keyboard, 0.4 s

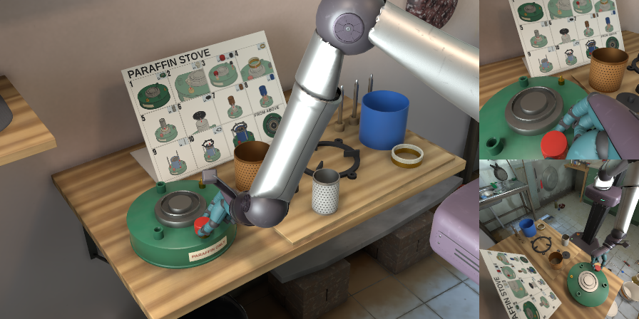R -103 778 929, -62 77 11, 16 -1 99, 19, tips 14 22 124, 16 67 125, 6 45 63, -10 43 56, -22 41 51. Base. Camera 868, -2 56 83, 100 4 0

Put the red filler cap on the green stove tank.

> a1 s2 e31 x15 thumb 1 1 0
